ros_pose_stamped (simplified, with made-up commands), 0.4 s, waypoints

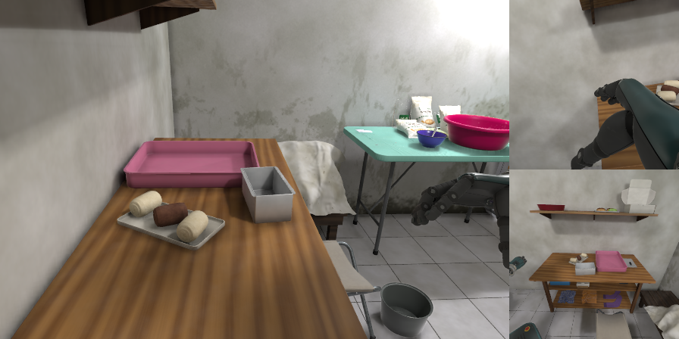R 237 103 233, -5 85 -53, 86 30 41, 96, tips 15 -12 123, 21 106 124, 4 106 125, -13 107 122, -28 104 102. Base. Camera 228 589 476, 57 -73 -37, -78 -63 3
pose: {position: {x: 0.2366, y: 0.1035, z: 0.2333}, orientation: {x: -0.426, y: -0.763, z: -0.410, w: 0.260}}
gripper: {position: 0.0960}
thumb: {thumb_x: 0.0149, thumb_y: -0.0120, thumb_z: 0.1231}
index: {index_x: 0.0211, index_y: 0.1056, index_z: 0.1242}
middle: {middle_x: 0.0039, middle_y: 0.1063, middle_z: 0.1253}
ring: {ring_x: -0.0126, ring_y: 0.1067, ring_z: 0.1216}
little: {little_x: -0.0281, little_y: 0.1043, little_z: 0.1022}
base: {forward: 0.0000, left: 0.0000, turn_left: 0.000}

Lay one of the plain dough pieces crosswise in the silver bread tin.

pose: {position: {x: 0.2383, y: 0.1046, z: 0.2329}, orientation: {x: -0.426, y: -0.764, z: -0.410, w: 0.260}}
base: {forward: 0.0155, left: -0.0497, turn_left: 0.106}
